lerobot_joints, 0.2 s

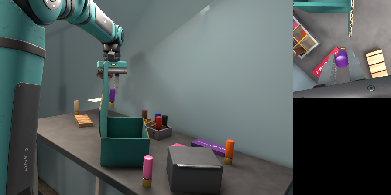R joints -32 6 93 -4 90 -28, 598 316 160, -10 -15 -98, -87 50 1, 21. Base. Camera -28 -395 329, 75 63 -19, 65 -76 6
{"j1.pos": -32.1, "j2.pos": 6.1, "j3.pos": 93.1, "j4.pos": -4.5, "j5.pos": 90.0, "j6.pos": -27.9, "grip.pos": 19, "forward.pos": 0.0, "left.pos": 0.0, "turn_left.pos": 0.0}

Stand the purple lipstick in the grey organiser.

{"j1.pos": -26.7, "j2.pos": 7.7, "j3.pos": 89.9, "j4.pos": -6.1, "j5.pos": 90.7, "j6.pos": -38.3, "grip.pos": 15, "forward.pos": 0.0, "left.pos": 0.0, "turn_left.pos": 0.0}
